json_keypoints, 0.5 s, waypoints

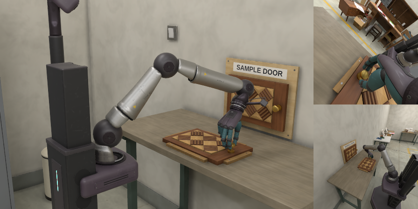R 460 -291 853, 1 0 -100, -99 -17 -1, 35, tips 15 22 124, 24 72 125, 6 72 125, -10 39 63, -21 39 57. Base. Camera -620 -1150 1377, 61 75 -26, 78 -63 0
{"arm": {"points": [459.2, -290.8, 973.4, 487.1, -286.2, 853.6, 432.8, -295.4, 853.2], "thumb": [15.1, 21.5, 124.2], "index": [23.7, 71.6, 125.2], "middle": [6.4, 71.7, 125.1], "ring": [-9.9, 39.2, 63.0], "little": [-21.4, 38.7, 57.0]}, "base": [0.0, 0.0, 0.000]}

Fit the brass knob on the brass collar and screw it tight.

{"arm": {"points": [460.3, -291.8, 973.4, 471.5, -265.4, 853.7, 449.4, -315.8, 853.2], "thumb": [14.8, 22.0, 124.1], "index": [23.6, 70.8, 125.2], "middle": [6.5, 71.4, 125.1], "ring": [-9.9, 39.7, 65.4], "little": [-21.3, 38.7, 59.8]}, "base": [0.7, -0.1, -0.001]}
